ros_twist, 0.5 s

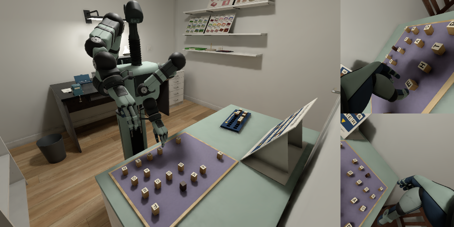R 482 -293 302, 0 0 -100, 100 0 0, 81, tips 13 -10 103, 18 89 104, 3 90 105, -11 90 102. L 408 -116 75, 1 1 -100, -100 9 -1, 20, tips 12 -17 104, 12 -62 106, 5 -36 62, -8 -34 55. Base. Camera 924 -498 561, -67 59 -45, 66 75 -1

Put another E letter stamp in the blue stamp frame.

right_twist: {linear: {x: 0.000, y: 0.000, z: 0.000}, angular: {x: 0.00, y: 0.00, z: 0.00}}
right_gripper: {position: 0.081}
right_thumb: {thumb_x: 0.000, thumb_y: 0.000, thumb_z: 0.000}
right_index: {index_x: 0.000, index_y: 0.000, index_z: 0.000}
right_middle: {middle_x: 0.000, middle_y: 0.000, middle_z: 0.000}
right_ring: {ring_x: 0.000, ring_y: 0.000, ring_z: 0.000}
left_twist: {linear: {x: -0.001, y: -0.005, z: -0.070}, angular: {x: 0.00, y: -0.01, z: -0.02}}
left_gripper: {position: 0.015}
left_thumb: {thumb_x: 0.001, thumb_y: -0.007, thumb_z: 0.000}
left_index: {index_x: 0.001, index_y: 0.007, index_z: -0.001}
left_middle: {middle_x: 0.000, middle_y: 0.000, middle_z: 0.000}
left_ring: {ring_x: 0.000, ring_y: 0.000, ring_z: 0.000}
cmd_vel: {linear: {x: 0.000, y: 0.000}, angular: {z: 0.000}}
